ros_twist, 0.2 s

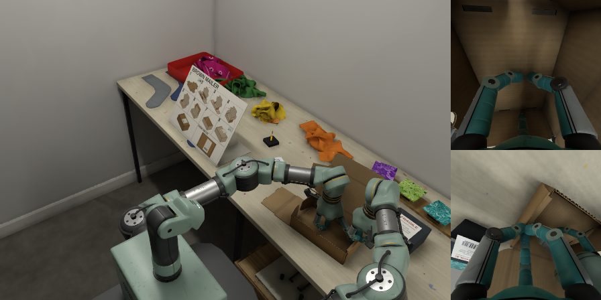R 619 -165 84, 12 8 -99, -13 99 6, 0, tips 0 -8 146, 3 3 144, -8 3 144. L 623 -49 17, 11 -6 -99, 77 63 5, 67, tips 0 11 147, 11 -7 145, -82 -58 137. Base. Camera -149 -433 984, 48 61 -63, 80 -60 3

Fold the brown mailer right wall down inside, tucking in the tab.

right_twist: {linear: {x: 0.004, y: 0.002, z: -0.033}, angular: {x: -0.36, y: -0.07, z: -0.04}}
right_gripper: {position: 0.000}
right_thumb: {thumb_x: 0.000, thumb_y: 0.000, thumb_z: 0.000}
right_index: {index_x: 0.000, index_y: 0.000, index_z: 0.000}
right_middle: {middle_x: 0.000, middle_y: 0.000, middle_z: 0.000}
left_twist: {linear: {x: 0.000, y: 0.000, z: 0.000}, angular: {x: 0.00, y: 0.00, z: 0.00}}
left_gripper: {position: 0.086}
left_thumb: {thumb_x: 0.000, thumb_y: 0.000, thumb_z: 0.000}
left_index: {index_x: 0.000, index_y: 0.000, index_z: 0.000}
left_middle: {middle_x: 0.000, middle_y: 0.000, middle_z: 0.000}
cmd_vel: {linear: {x: 0.000, y: 0.000}, angular: {z: 0.00}}
